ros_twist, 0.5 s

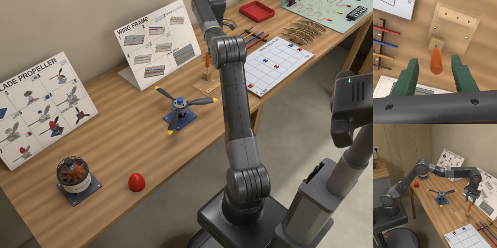R 603 -410 182, 0 0 -100, -39 92 0, 44. Base. Camera -211 548 1068, 48 -47 -75, -70 -72 0

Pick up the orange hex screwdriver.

twist: {linear: {x: 0.033, y: 0.016, z: -0.094}, angular: {x: 0.00, y: 0.02, z: 0.20}}
gripper: {position: 0.044}
cmd_vel: {linear: {x: 0.000, y: 0.000}, angular: {z: 0.000}}
